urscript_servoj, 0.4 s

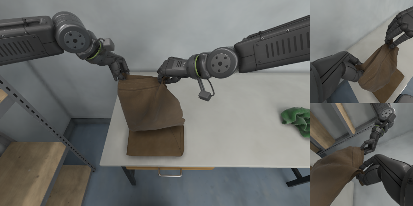R joints 139 32 -145 121 142 5 -47, 502 -34 1194, 43 19 -88, 21 93 31, 0, tips 14 36 103, 19 51 106, 0 47 106, -10 41 102, -23 42 92. L joints 115 48 -107 109 99 -55 53, 503 102 1194, -26 -28 -92, -94 27 19, 0, tips 9 -43 100, 18 -49 106, 1 -51 106, -10 -44 103, -24 -44 92. Torso joints 837. Base. Head 0 49. Camera 133 1 1505, 66 0 -75, 0 -100 0
servoj([2.4258, 0.5595, -2.5228, 2.1051, 2.4781, 0.0919, -0.8145]) # right
rq_move(255) # right
set_thumb([0.014, 0.036, 0.103]) # right
set_index([0.019, 0.051, 0.106]) # right
set_middle([0.000, 0.047, 0.106]) # right
set_ring([-0.010, 0.041, 0.102]) # right
set_little([-0.023, 0.042, 0.092]) # right
servoj([2.0017, 0.8424, -1.8712, 1.9053, 1.7257, -0.9596, 0.9211]) # left
rq_move(255) # left
set_thumb([0.009, -0.043, 0.100]) # left
set_index([0.018, -0.049, 0.106]) # left
set_middle([0.001, -0.051, 0.106]) # left
set_ring([-0.010, -0.044, 0.103]) # left
set_little([-0.024, -0.044, 0.092]) # left
set_torso([0.837])
set_base([0.000, 0.000, 0.0000])
set_head([-0.0002, 0.8497])

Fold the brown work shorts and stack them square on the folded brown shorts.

servoj([2.5177, 0.4003, -2.5641, 1.9144, 2.5250, -0.0106, -0.7787]) # right
set_thumb([0.019, 0.071, 0.079]) # right
set_index([0.016, 0.025, 0.094]) # right
set_middle([0.004, 0.034, 0.099]) # right
set_ring([-0.011, 0.041, 0.102]) # right
servoj([2.0189, 0.7300, -1.8392, 1.6754, 1.7871, -0.9667, 0.8214]) # left
set_thumb([0.018, -0.070, 0.080]) # left
set_index([0.016, -0.025, 0.093]) # left
set_middle([0.004, -0.037, 0.099]) # left
set_ring([-0.010, -0.043, 0.102]) # left
set_little([-0.023, -0.044, 0.092]) # left
set_base([0.000, 0.000, -0.0002])
